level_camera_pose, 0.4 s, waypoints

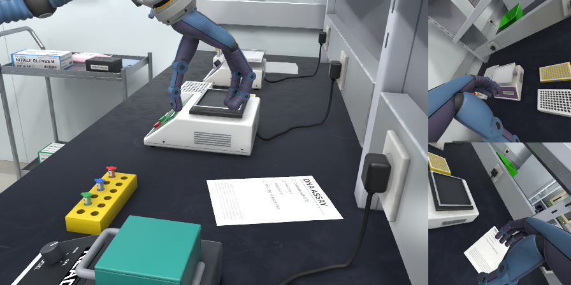R -11 204 637, -2 100 0, 94 2 33, 75, tips 15 -4 142, 23 86 142, 6 86 142, -10 87 137. L -122 128 1250, 0 100 0, -83 0 -56, 116, tips 15 27 139, 23 -111 142, 6 -111 142, -10 -112 137. Camera 373, 1 40 92, 100 -2 0
R497551409498600500594502533075t500500500i500500500m500500500r500500500 L469532563500600500417500444116t500500500i500500500m500500500r500500500

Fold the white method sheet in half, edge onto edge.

R516560406498600500598502520059t500504501i500488500m500489500r500488500
